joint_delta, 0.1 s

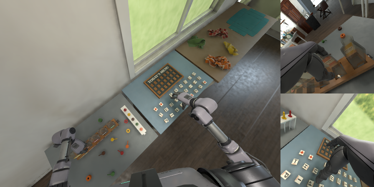R joints -27 42 131 35 -58 1, 350 -330 1092, 0 0 -100, 91 42 0, 96, tips 15 -12 123, 26 105 124, 5 106 125, -16 106 122, -40 102 103. L joints -10 33 78 49 -104 -157, 188 476 895, 0 -1 -100, 86 51 0, 48, tips 15 -13 124, 23 -76 125, 5 -76 125, -12 -43 56, -28 -41 50. Torso joints 702. Base. Camera 215 -11 1789, 35 -7 -93, -20 -98 0

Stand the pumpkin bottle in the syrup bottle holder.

R501499500500499499500t500500500i500500500r500500500 L511490475484509486485t503473495i499513498m500513496r500500500l500500500 B500500500
